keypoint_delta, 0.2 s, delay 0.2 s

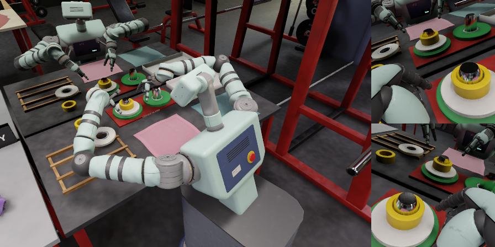R -236 719 1121, -40 87 -30, -60 0 80, 60, tips 13 -10 103, 13 89 103, 5 36 62. L -355 726 1028, 38 87 32, 63 0 -78, 59, tips 13 10 103, 13 -86 105, 5 -37 62. Base. Camera 840, -1 63 78, 100 1 0

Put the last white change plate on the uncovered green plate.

R439506416502499497496499504t500500500i500500500m500500500 L446517424503499495497500502t499500500i500497499m500500500 B500500500
